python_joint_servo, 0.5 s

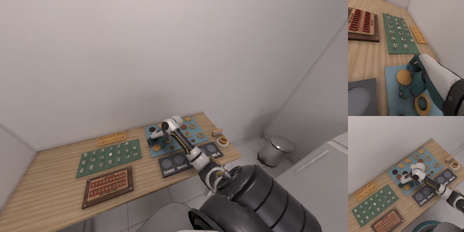R joints 14 24 98 54 -83 -23, 472 -259 23, -13 20 -97, 82 58 1, 39, tips 15 9 116, 15 84 116, 6 44 75, -10 40 66, -21 39 60. Torso joints 399. Base. Camera 62 -59 661, 58 -49 -65, -64 -77 1
arm.servo_j([0.252, 0.426, 1.705, 0.949, -1.457, -0.410])
arm.gripper.move(0.039)
arm.move_thumb(0.015, 0.009, 0.116)
arm.move_index(0.015, 0.084, 0.116)
arm.move_middle(0.006, 0.044, 0.075)
arm.move_ring(-0.010, 0.040, 0.066)
arm.move_little(-0.021, 0.039, 0.060)
torso.move(0.399)
base.move(0.000, 0.000, 0.000)

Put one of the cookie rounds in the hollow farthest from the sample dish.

arm.servo_j([0.250, 0.419, 1.690, 0.945, -1.447, -0.423])
arm.gripper.move(0.040)
arm.move_middle(0.007, 0.044, 0.074)
arm.move_little(-0.021, 0.040, 0.059)
